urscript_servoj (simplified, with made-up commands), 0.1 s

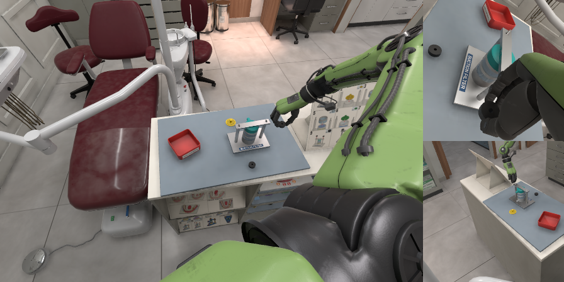R joints -59 110 68 48 62, 394 -543 135, -3 -9 -100, 59 80 -9, 20, tips 15 29 124, 23 64 125, 6 62 125, -10 42 59. Torso joints 757. Base. Camera 113 -38 702, 50 -30 -81, -52 -86 0
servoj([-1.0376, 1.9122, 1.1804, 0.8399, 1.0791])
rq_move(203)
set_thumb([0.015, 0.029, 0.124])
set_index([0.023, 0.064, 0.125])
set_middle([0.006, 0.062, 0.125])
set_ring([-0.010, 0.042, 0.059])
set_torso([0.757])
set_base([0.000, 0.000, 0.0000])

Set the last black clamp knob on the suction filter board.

servoj([-1.0216, 1.8567, 1.2131, 0.7472, 1.1729])
rq_move(243)
set_thumb([0.016, 0.040, 0.122])
set_index([0.022, 0.058, 0.123])
set_middle([0.006, 0.057, 0.123])
set_ring([-0.010, 0.043, 0.057])
